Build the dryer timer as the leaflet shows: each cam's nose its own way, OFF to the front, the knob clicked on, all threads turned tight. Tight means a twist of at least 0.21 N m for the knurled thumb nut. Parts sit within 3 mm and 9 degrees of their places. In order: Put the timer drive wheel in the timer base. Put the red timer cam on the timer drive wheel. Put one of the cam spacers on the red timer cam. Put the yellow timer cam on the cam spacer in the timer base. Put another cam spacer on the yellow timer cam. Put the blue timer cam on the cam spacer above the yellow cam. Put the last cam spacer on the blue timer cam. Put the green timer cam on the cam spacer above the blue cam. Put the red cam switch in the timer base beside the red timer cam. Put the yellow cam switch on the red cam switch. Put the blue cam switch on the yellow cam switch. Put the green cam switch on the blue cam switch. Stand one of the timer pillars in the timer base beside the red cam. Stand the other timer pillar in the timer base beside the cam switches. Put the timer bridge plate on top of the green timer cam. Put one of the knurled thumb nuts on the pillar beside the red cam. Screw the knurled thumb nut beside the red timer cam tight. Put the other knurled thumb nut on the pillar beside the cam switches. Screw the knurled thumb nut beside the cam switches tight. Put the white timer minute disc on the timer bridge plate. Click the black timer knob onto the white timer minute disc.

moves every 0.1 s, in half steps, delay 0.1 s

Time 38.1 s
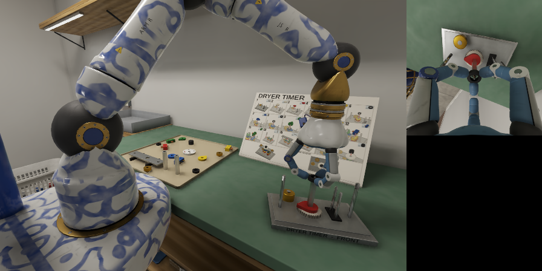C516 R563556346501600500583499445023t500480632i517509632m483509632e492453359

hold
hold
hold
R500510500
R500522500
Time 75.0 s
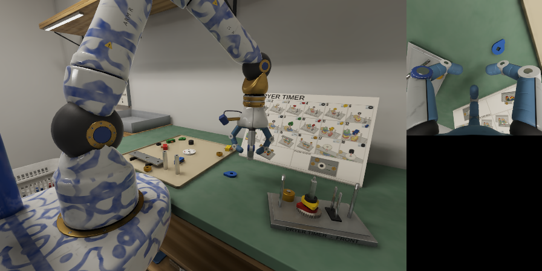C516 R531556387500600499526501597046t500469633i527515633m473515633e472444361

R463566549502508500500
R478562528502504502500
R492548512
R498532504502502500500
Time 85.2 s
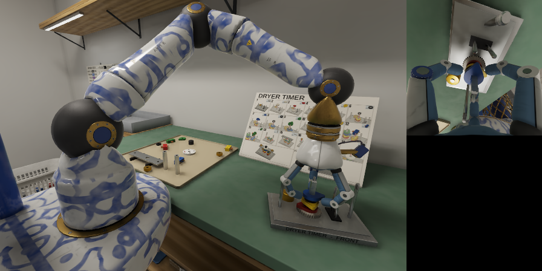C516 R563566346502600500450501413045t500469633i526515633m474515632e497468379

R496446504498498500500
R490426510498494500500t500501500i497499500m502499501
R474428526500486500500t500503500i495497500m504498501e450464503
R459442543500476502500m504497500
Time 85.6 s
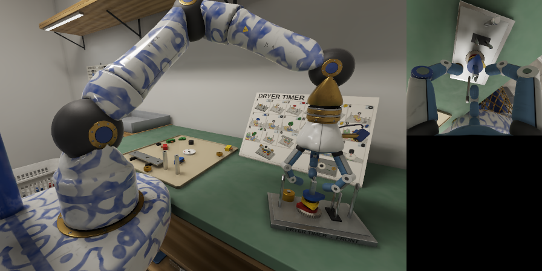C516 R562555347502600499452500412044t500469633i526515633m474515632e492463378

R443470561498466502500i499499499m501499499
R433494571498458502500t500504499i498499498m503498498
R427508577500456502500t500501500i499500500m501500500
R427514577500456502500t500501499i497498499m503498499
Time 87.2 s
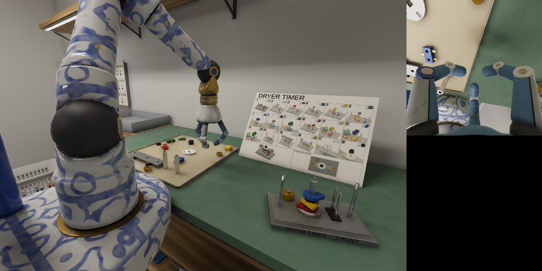C516 R503557410501600499569499427033t500475633i521512632m479512632e445448377

R429514577500456500500e470516521
R429512575502456502500e476516518
R429512575502458502500
R429514575502458502500
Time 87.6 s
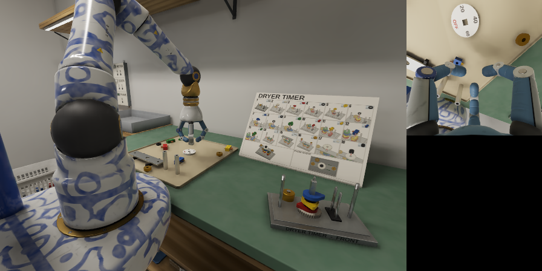C516 R487560427501600499589499454033t500475633i521512632m479512632e439451381

R429514577502456502500
R429512577502456502500
R429512575500458500500
R429512575502456500500
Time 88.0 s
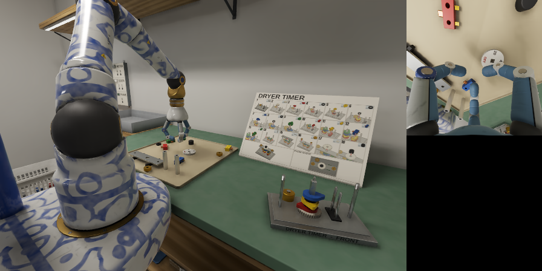C516 R469563446500600499600500490033t500475633i521512632m479512632e433458389

R429514577502456502500
R433514575502458502500
R435512573502460502500
R439512567502462502500
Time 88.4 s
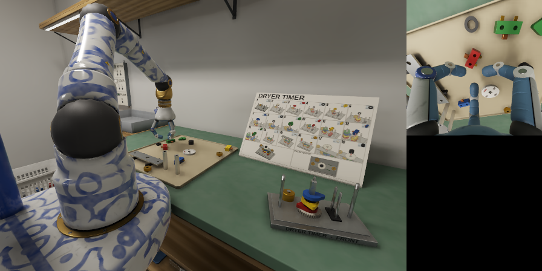C516 R454567463500600499597500523033t500475633i521512632m479512632e430467397

R453516553502470500500e486540528
R469518535502480500500e488532522
R482516518502488502500
R494514508
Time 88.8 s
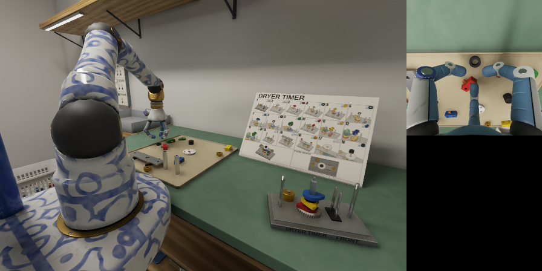C516 R444570473500600499591500542033t500475633i521512632m479512632e428474402

R500510502
hold
hold
R502500500
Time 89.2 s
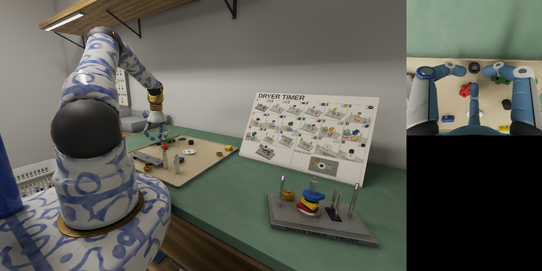C516 R444572474499600500590501543033t500475633i521512632m479512632e428474402

hold
hold
R500496496498502500500
R498494492494506500500
R496500486488514502500
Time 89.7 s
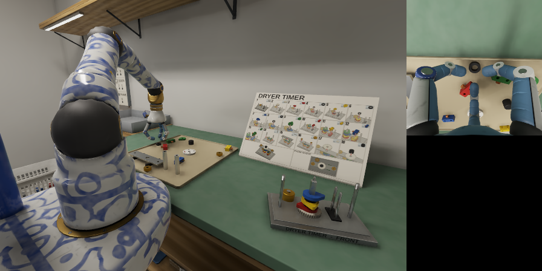C516 R444572473499600498591501542033t500475633i521512632m479512632e428474402

R494508480482520504500
R494514480482520502500
R496518484488516502500
R498520490494510502500
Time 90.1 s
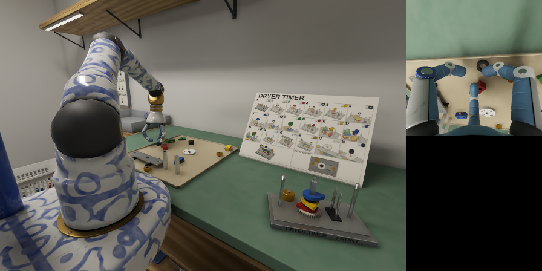C516 R442574469497599487596507529033t500475633i521512632m479512632e428478404

R500518496
hold
R500504498
R500500492
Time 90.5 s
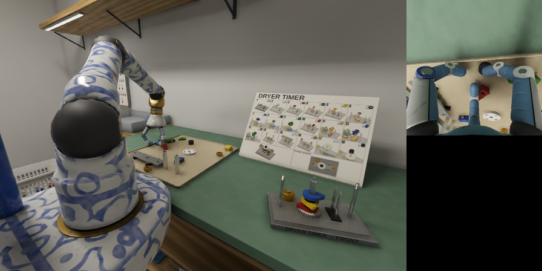C516 R442577468496599486596508526033t500475633i521512632m479512632e428479405

R498500486
R498500482i500501501
R498500480
R498500480
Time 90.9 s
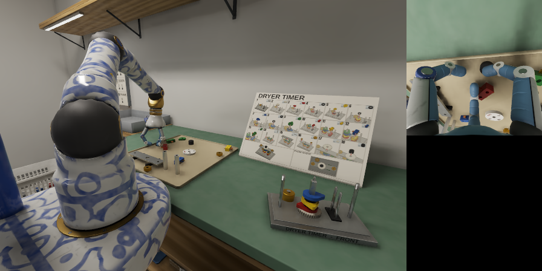C516 R442577465495599486596508526033t500475633i522512632m479512632e428477404

R498500480
R496500480
R496500480i499500500
R498500480
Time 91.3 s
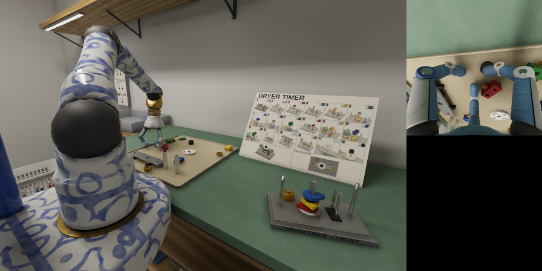C516 R441577460496599486596508526033t500475633i522513633m479512632e426473401

R498500478
R498500480
R498500480i499499500
R498500482
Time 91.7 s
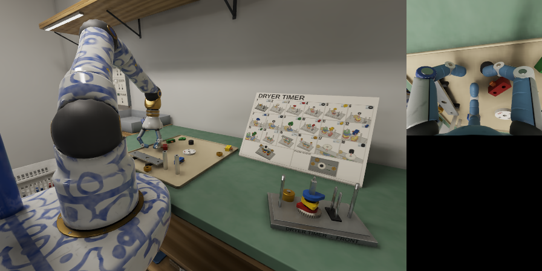C516 R440577456496599486596508526033t500475633i521513633m479512632e426470398

R498500484
R500500490
R500500496
R500498500
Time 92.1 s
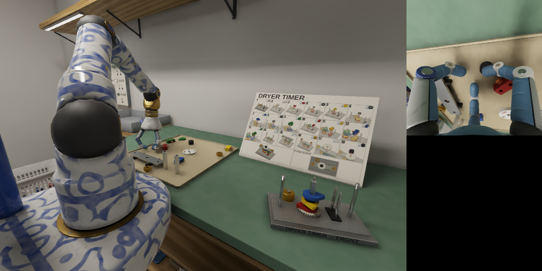C516 R440577454496599486596508526033t500475633i521512633m479512632e425469397

R500492500
R500482504
R502476508504500498500t500499500i502501500m498501500
R504482518514500496500
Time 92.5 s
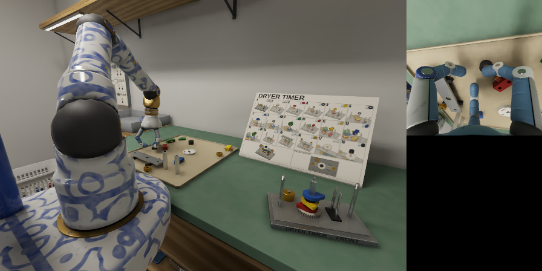C516 R440573455496599487596507526033t500475633i521512633m479512632e425468396

R504490528518500494500
R504494524516500496500t500499500
R504498514510500498500
R502500506506500498500
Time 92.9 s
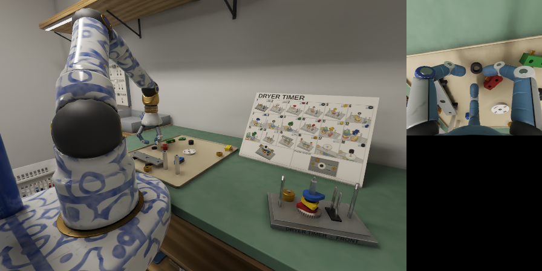C516 R441572459499600498596502526036t500474633i522513633m477513632e425466394

R500500504
hold
hold
hold
R500508500
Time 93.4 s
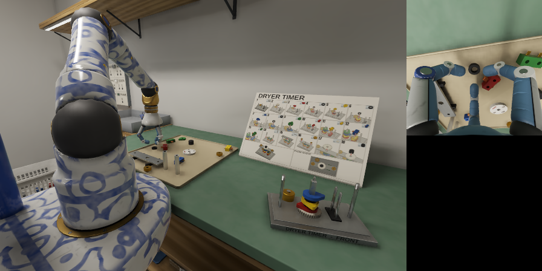C516 R442572460500600499596500526036t500474633i522513633m477513632e425466394

R500518500
R498526498e492512508
R498530498e490514510
R500526500
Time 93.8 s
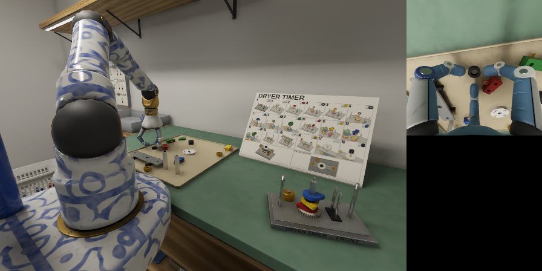C516 R441577460500600499596500527036t500474633i522513633m477513632e423468396

R502520500
hold
hold
Rt500505501i496498501m504498501
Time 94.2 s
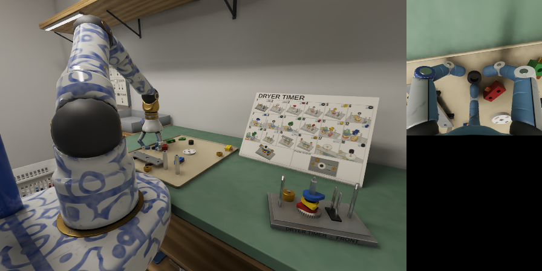C516 R441579460500600499596500527036t500474632i522513632m477513632e423469397

hold
Rt500505500
Rt500503500i496498500m504498500
R500506500t500503500i496497500m504497500
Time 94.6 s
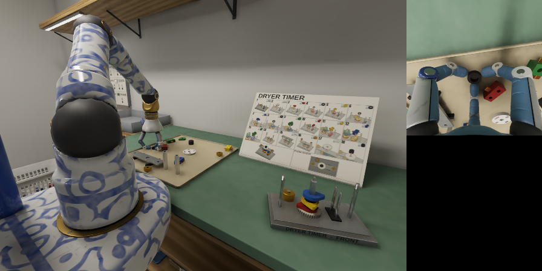C516 R441579460500600499596500527028t500479633i519511632m480511632e423469397

Rt500503500i496498500
Rt500503500i496498500m504498500
Rt500499500i500499500m500499500
Rt500500499i497498499m503498499
Rt500502498i496498497m504498497
Ri496498498m504498498
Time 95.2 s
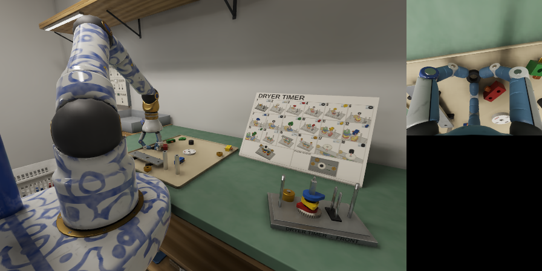C516 R441579460500600499596500527022t500480632i516509632m484509632e423469397

hold
hold
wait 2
R500490498
R506474494t500501500i497499499m503499499
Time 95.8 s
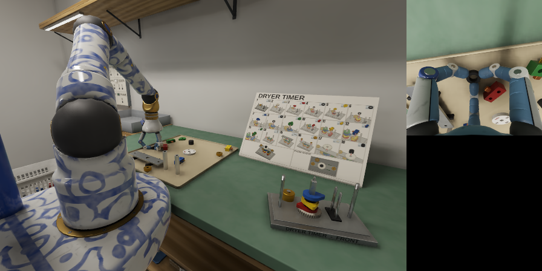C516 R441579460500600499596500527021t500481631i516509631m484509631e423469397

R524462478i498499499m502499499
R543458457t500501500i498499500m502499500
R567464437500502500500i499499500m501499500
R585474423500504500500t500501500
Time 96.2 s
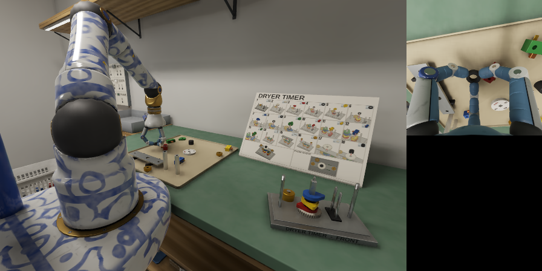C516 R450571451500600500597500526022t500480632i516509632m484509632e428460389

R593480416500504500500
R593480414498504500500
R592480412498504498500i499500499e537468461
R594480412498504498500
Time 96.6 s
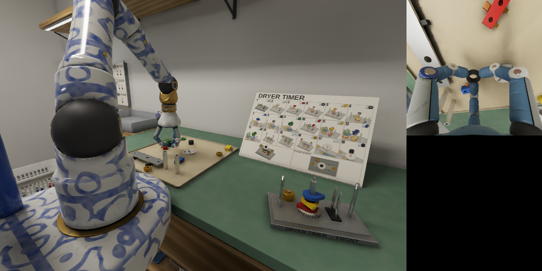C516 R468567435499600500597501524022t500480632i516509632m483509632e436452382

R594480412498504500500
R595480414498504500500
R595482414498504498500
R594482412498504498500
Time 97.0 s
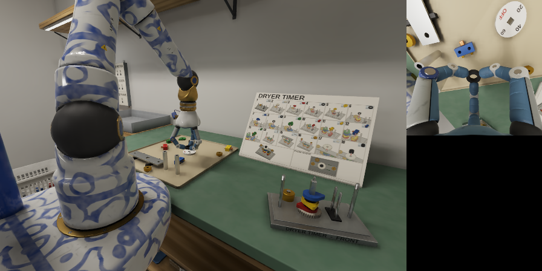C516 R491562414499600500598501520022t500480632i516509632m483509632e448445371

R596480412498506498500
R596478412
R594480412498504498500e532498485
R595480414498504498500e534502495
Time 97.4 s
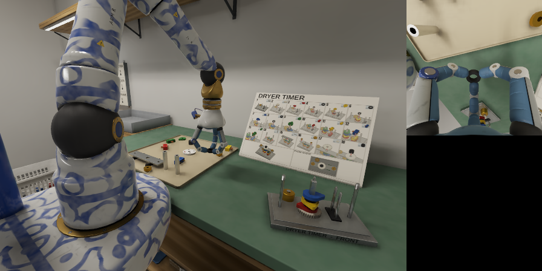C516 R509558397499600500598501518022t500480632i516509632m483509632e455443366

R595480414498504498500e540504499
R596480412498504498500e544508501
R594480410498504498500e548512503
R592480412498504498500
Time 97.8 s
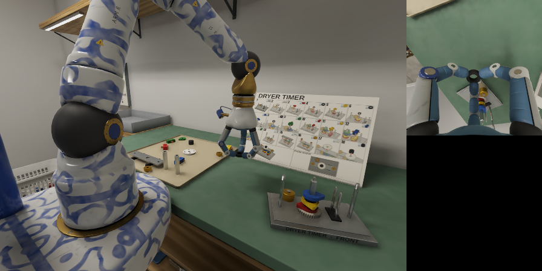C516 R530554378499600500599501515022t500480632i516509632m483509632e463443364

R595480414500504498500
R595480414500504498500
R589480416498504498500
R583484423498504500500
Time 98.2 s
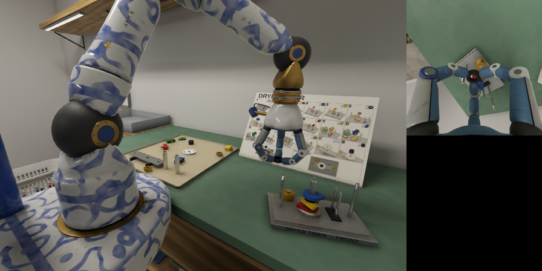C516 R553549356500600500599500511022t500480632i516509632m483509632e481449364

R565496439
R543508459500502498500
R524514478
R508516492
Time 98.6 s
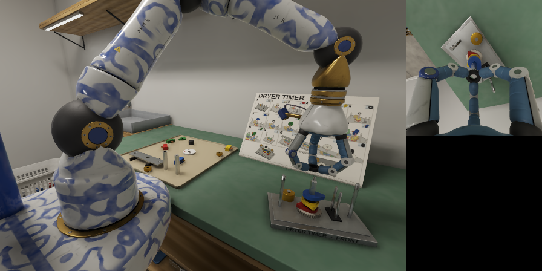C516 R563549347499600500600501510022t500480632i516509632m483509632e490453363

R502512500
R500506502
hold
hold
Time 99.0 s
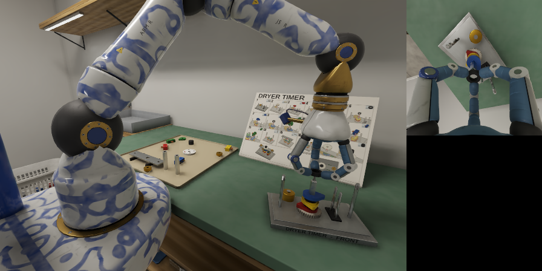C516 R564551346500600500600500510022t500480632i516509632m483509632e492454363

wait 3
R500506500
R500512500498500500500
R500512500
R498512500498500500500
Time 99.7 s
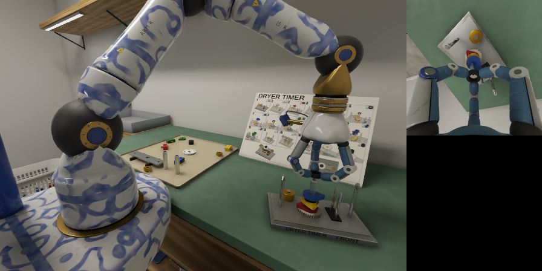C516 R564553346500600499600500510022t500480632i516509632m483509632e492455364

R498512498e504508510
R500510500
R500510500
R500510500
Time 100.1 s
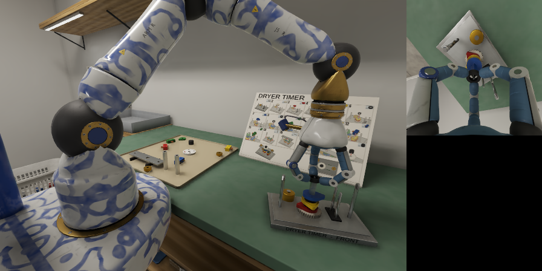C516 R563556346500600498600500510022t500480632i516509632m483509632e493456365

R500506500
hold
hold
R500508500
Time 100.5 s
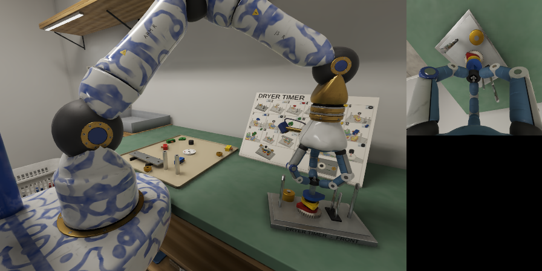C516 R563557346500600498600500510022t500480632i516509632m483509632e493457365

R500516500
R500524500
R500530500
R500526500
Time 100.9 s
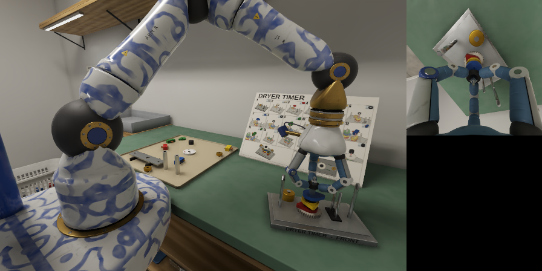C516 R563560346500600499600500510022t500480632i516509632m483509632e495458366

R500516500t500501500i500499500m501500499
R500506500t500501500m501500500
Rt500499500i501500500m499500500
Rt500498500i501501500m499500500
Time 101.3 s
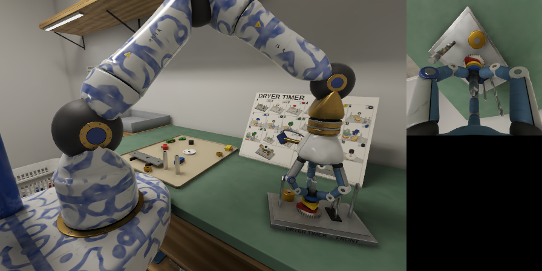C516 R563564346500600498600500510023t500480632i516509632m483510632e496459366

Rt500497500i502502500m498501500
Rt500497500i503502500m497502500
Rt500495500i504503500m496502500
Ri504502500m496502500
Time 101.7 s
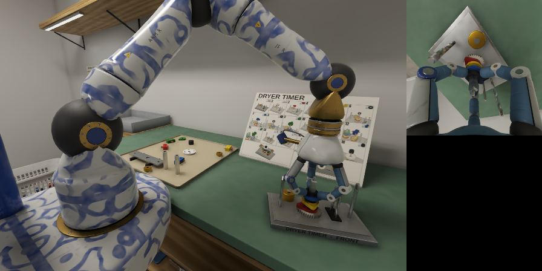C516 R563564346500600498600500510026t500478632i518510632m482510632e496459366

Rt500496500i504502500
Rt500499500i501501500
Rt500501500
Rm499501501
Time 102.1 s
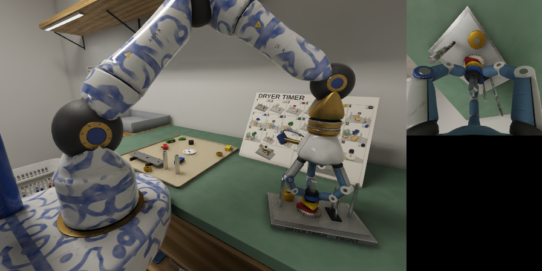C516 R563564346500600498600500510035t500473632i522513632m479512632e496459366

Ri499499500
hold
hold
hold
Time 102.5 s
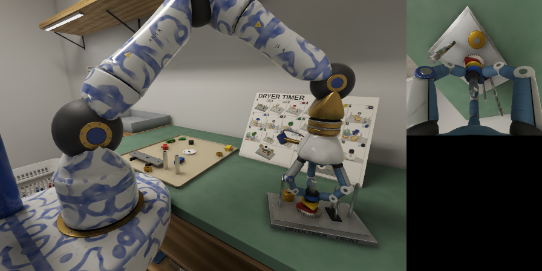C516 R563564346500600498600500510034t500475632i521512632m478512632e496459366

hold
R500484500
R500466500
R500460500
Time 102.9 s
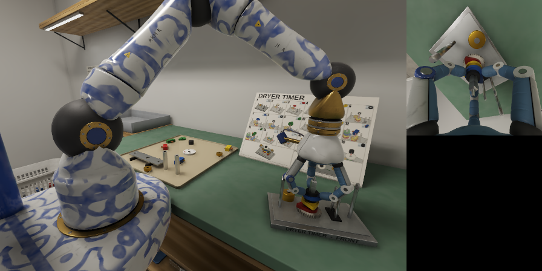C516 R563563346500600498600500510034t500475632i521512632m478513632e496459366

R500464500t500500501i501501501
R500478500
hold
hold
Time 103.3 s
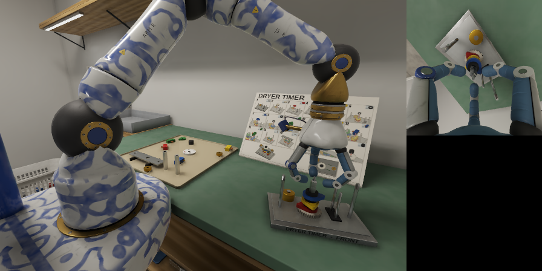C516 R563556346500600499600500510034t500475633i521512632m478513633e493456365

R500500500
hold
B501503498
B503506497
B503505497
